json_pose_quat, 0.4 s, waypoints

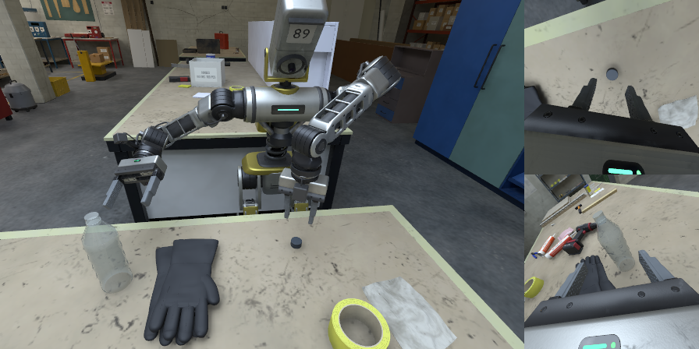R 436 -454 155, 91 -18 -36, -27 -94 -22, 92. L 464 -40 99, 0 0 -100, 46 89 0, 52. Camera 952 -222 523, -85 14 -51, 14 99 3
{"right": {"position": [0.436, -0.454, 0.155], "rotation": [0.014, -0.807, 0.176, -0.564], "gripper": 0.092}, "left": {"position": [0.464, -0.040, 0.099], "rotation": [0.001, -0.238, -0.971, 0.000], "gripper": 0.052}}

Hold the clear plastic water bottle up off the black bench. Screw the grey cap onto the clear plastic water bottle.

{"right": {"position": [0.440, -0.464, 0.146], "rotation": [-0.051, -0.792, 0.076, -0.604]}, "left": {"position": [0.468, -0.041, 0.064], "rotation": [-0.003, -0.126, -0.992, -0.001]}}
